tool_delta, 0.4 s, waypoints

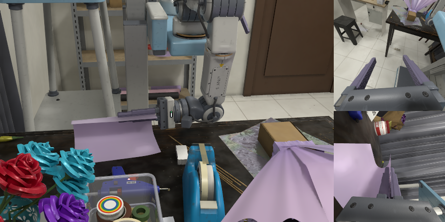R -111 414 745, -97 -1 -24, -5 -97 23, 2. L 315 337 1399, 22 58 -78, -88 -22 -41, 80. Camera 486, 1 47 88, 100 -1 0

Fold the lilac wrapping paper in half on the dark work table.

R551455501525497473498 L500500500
